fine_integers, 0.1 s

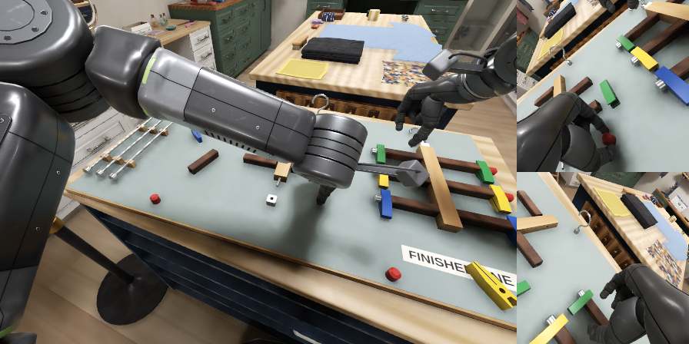R 570 -245 118, 0 -1 -100, 98 18 0, 24, tips 15 20 124, 15 74 125, 6 43 75, -10 40 66, -21 39 60. L 455 -76 32, 0 -1 -100, -98 17 0, 9, tips 15 -28 124, 16 -59 126, 7 -45 63, -10 -43 56, -22 -42 51. Base. Camera 159 10 390, 69 11 -72, 14 -99 -2
57042,-24516,11762,20135,24061,-63,2422,1508,1950,12438,1534,7409,12536,636,4337,7460,-1018,4029,6645,-2114,3869,5965,45537,-7642,3164,20132,-23979,138,909,1513,-2811,12420,1575,-5905,12616,651,-4534,6277,-1005,-4312,5586,-2180,-4155,5123,0,0,0

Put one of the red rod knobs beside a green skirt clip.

57048,-24532,11753,20132,24060,-68,2395,1521,1969,12455,1533,7415,12534,633,4343,7490,-1028,3963,6634,-2081,3867,5974,45559,-7675,3249,20030,-23851,260,1188,1515,-2560,12419,1536,-6137,12611,644,-4453,6355,-1020,-4341,5561,-2142,-4153,5127,9,3,1
